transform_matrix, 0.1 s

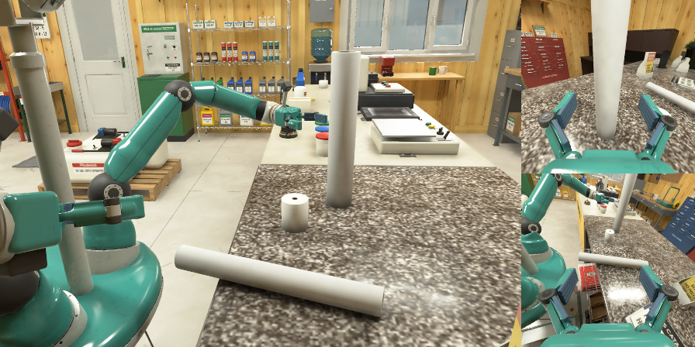R 349 -314 290, 33 89 -31, 94 -27 23, 96. L 605 401 221, 72 -70 0, -70 -72 0, 96. Camera 584 -705 491, -12 93 -36, 99 11 -3
right matrix: -0.125 0.936 0.329 0.349 0.365 -0.265 0.893 -0.314 0.923 0.232 -0.308 0.290; gripper: 0.096
left matrix: -0.004 -0.695 0.719 0.605 -0.001 -0.719 -0.695 0.401 1.000 -0.004 0.003 0.221; gripper: 0.096

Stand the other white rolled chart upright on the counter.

right matrix: -0.125 0.936 0.330 0.349 0.365 -0.266 0.892 -0.314 0.922 0.232 -0.308 0.290
left matrix: -0.005 -0.698 0.716 0.579 -0.002 -0.716 -0.698 0.426 1.000 -0.005 0.002 0.226
